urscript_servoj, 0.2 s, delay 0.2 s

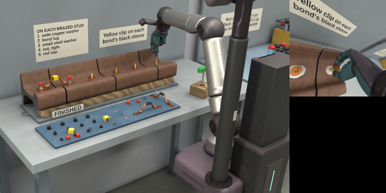R joints 18 31 6 62 -15 51 20, 682 -171 957, 0 0 -100, 88 -47 0, 24, tips 15 28 124, 24 66 125, 6 67 126, -10 41 61, -21 40 55. Torso joints 471. Base. Camera -712 1003 1539, 71 -57 -41, -61 -79 4
servoj([0.3126, 0.5438, 0.1061, 1.0873, -0.2613, 0.8966, 0.3517])
rq_move(192)
set_thumb([0.015, 0.028, 0.124])
set_index([0.024, 0.066, 0.125])
set_middle([0.006, 0.067, 0.126])
set_ring([-0.010, 0.041, 0.061])
set_little([-0.021, 0.040, 0.055])
set_torso([0.471])
set_base([0.000, 0.000, 0.0000])

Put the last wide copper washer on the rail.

servoj([0.3190, 0.5623, 0.0917, 1.1065, -0.2670, 0.8521, 0.3678])
rq_move(230)
set_thumb([0.015, 0.032, 0.124])
set_index([0.024, 0.065, 0.125])
set_middle([0.006, 0.065, 0.124])
